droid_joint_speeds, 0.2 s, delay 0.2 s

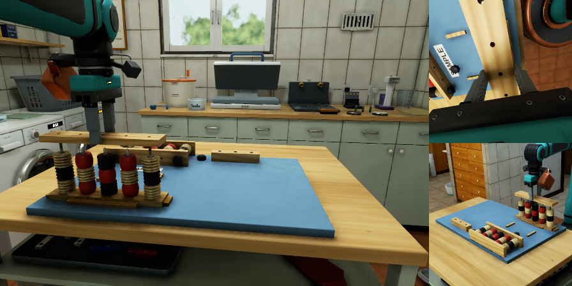R joints -6 -15 105 0 90 -81, 498 46 1046, 0 0 -100, -100 6 0, 48. Camera -37 -218 1180, 96 6 -26, 6 -100 0

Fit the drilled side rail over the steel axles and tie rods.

[0.00, 0.00, 0.02, 0.00, -0.02, 0.00, 0.66]
